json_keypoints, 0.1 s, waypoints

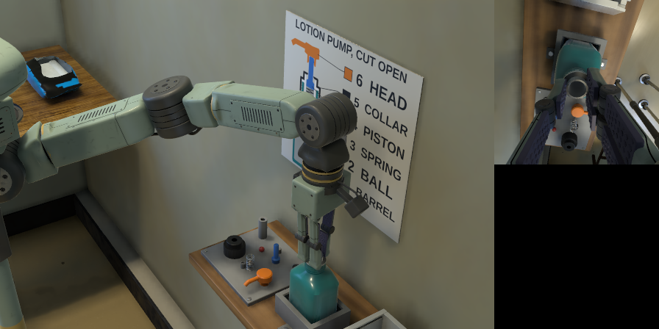R 406 -606 158, 0 0 -100, -98 17 0, 22. Camera -367 -1035 871, 68 51 -53, 60 -80 0
{"arm": {"points": [406.3, -605.8, 278.1, 427.1, -609.4, 158.1, 385.7, -602.2, 158.1]}}

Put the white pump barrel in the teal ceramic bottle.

{"arm": {"points": [406.8, -605.7, 277.6, 424.4, -608.8, 157.6, 389.3, -602.7, 157.6]}}
